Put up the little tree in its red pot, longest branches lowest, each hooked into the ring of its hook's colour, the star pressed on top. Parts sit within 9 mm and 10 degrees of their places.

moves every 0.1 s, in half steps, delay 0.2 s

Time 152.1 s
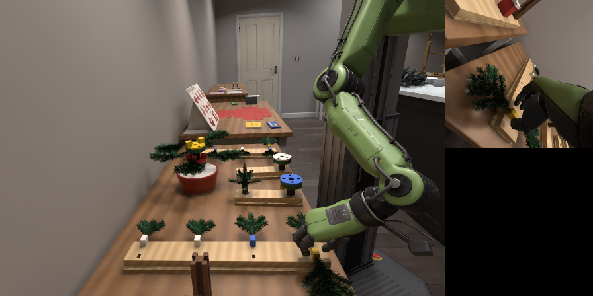C519 R543599357499590544400497505026t514526624i523568625m506568625r490540566e566519399

Rt500504500i500496500m500495500
Rt500504500i500496500m500495500
Rt500504500i500496500m500495500
Rt500504500i500495500m500497500
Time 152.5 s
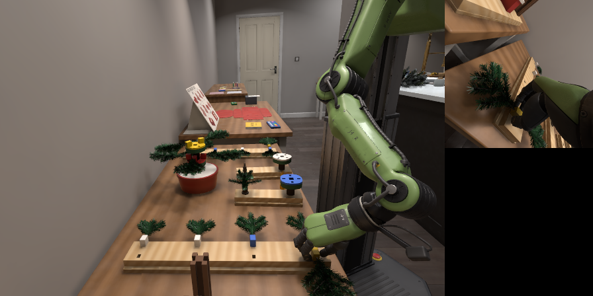C519 R543602357500590544400498505016t515532624i523564625m506562625r490540566e567519399

Rt500499500i500495500m500500499
Rt500502499i500499500m500498499
Rt501510497i499497499m500495498r500500499
Rt502518494i499495497m500492497r500500497
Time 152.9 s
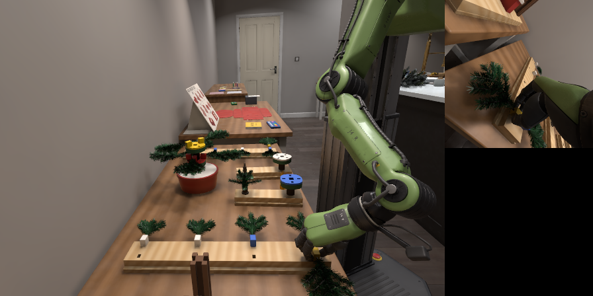C519 R543602357500590543400498505012t515533625i524559626m506560626r490540566e567519399

Rt502522492i499492496m500490495
R500498500r500500497
R500490500501500502500i499491497r500500497
R500480497
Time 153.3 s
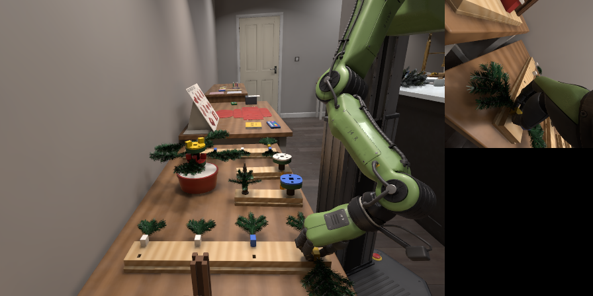C519 R543602357500590544400498505009t515535624i523559625m507559625r490540564e567519399

R502476499501498504500m498490496r500500497
R502474499
R500470500501498504500r500501497
R499466498501496504500
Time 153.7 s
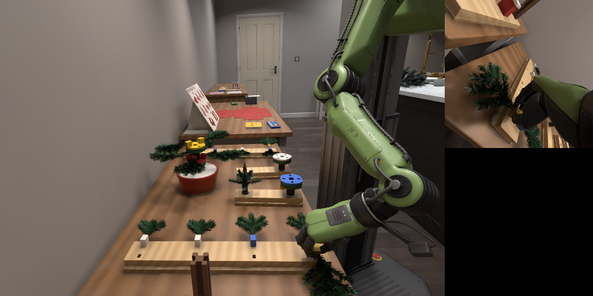C519 R543598357499590544400496505009t515535624i524559625m507559625r490540561e566519399

R483458493504484502500
R468454488508472501500r500501498
R456454483513462499500
R453458480514458498500
